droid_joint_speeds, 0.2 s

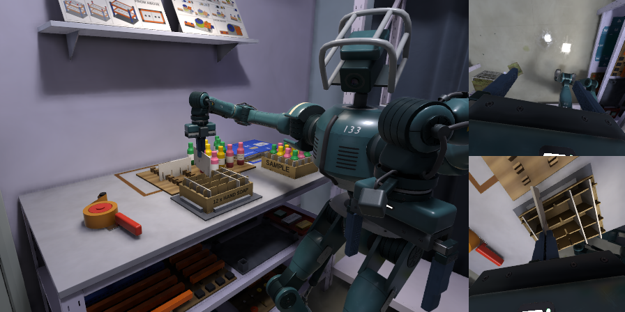R joints 88 78 -70 106 -85 108 -61, 395 -408 188, 0 0 -100, -100 0 0, 2. L joints -25 122 29 95 118 -88 19, 426 406 239, 0 0 -100, 0 -100 0, 110. Torso joints 325. Base. Camera 774 610 512, -44 -85 -29, -89 46 0

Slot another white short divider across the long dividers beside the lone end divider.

[-0.02, -0.14, 0.00, 0.25, 0.04, -0.03, -0.23, 1.00, 0.00, 0.00, 0.00, 0.00, 0.00, 0.00, 0.00, 0.00, 0.000, 0.000, 0.000, 0.00]
